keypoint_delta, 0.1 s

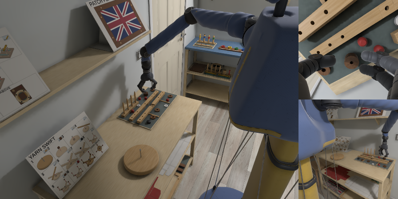R -56 1040 1612, 1 100 -1, -91 1 -42, 48, tips 0 -36 159, 15 34 160, -15 34 160. Base. Camera 1112, -2 58 82, 100 4 0

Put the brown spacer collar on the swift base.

R485506519503499504494499502t500500501i500500500m500500500 B500500500
